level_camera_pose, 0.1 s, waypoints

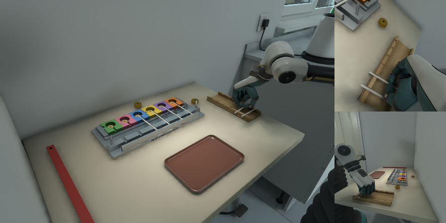R 295 408 687, 12 98 -15, -61 20 77, 0, tips 18 36 106, 19 51 107, 7 44 74, -10 40 65, -21 39 59. Base. Camera 425, 1 53 85, 100 -2 0
R574602422512598485439520577000t500500500i500500500m500500500r500500500l500500500 B500500500

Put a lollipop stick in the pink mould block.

R571589422512598485439520576001t501503498i501496498m500500496r500500496l501501496 B500500499
